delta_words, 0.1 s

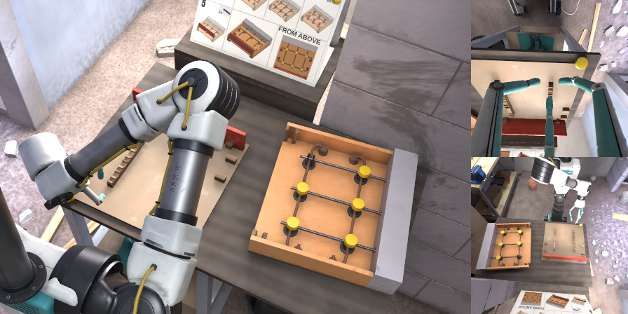R -283 1148 699, 16 93 33, -62 -17 77, 45, tips 0 -29 199, 25 14 200, -25 14 199. Base. Camera 1243, 5 82 57, 100 -6 0

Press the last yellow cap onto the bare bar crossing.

R left 63 down 15 near 4 tipaway 6 tipright 3 open 1t500500500i500500500m500500500 B500500500
